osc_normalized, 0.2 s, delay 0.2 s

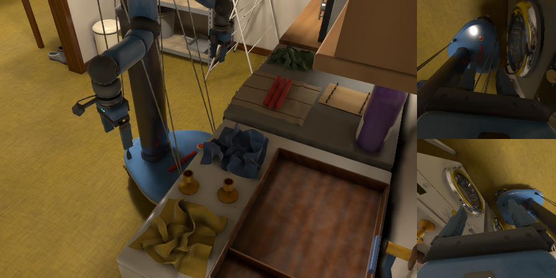R 172 -538 926, 0 0 -100, -94 35 0, 94. L 156 183 828, -4 -10 -99, 95 -32 -1, 44. Base. Camera 757 -1108 1610, -33 66 -67, 89 45 0

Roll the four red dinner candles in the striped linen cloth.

[0.000, 0.000, 0.000, 0.000, 0.000, 0.000, -0.99, -0.046, 0.009, -0.045, 0.044, -0.011, 0.006, 0.06, 0.000, 0.000, 0.000]
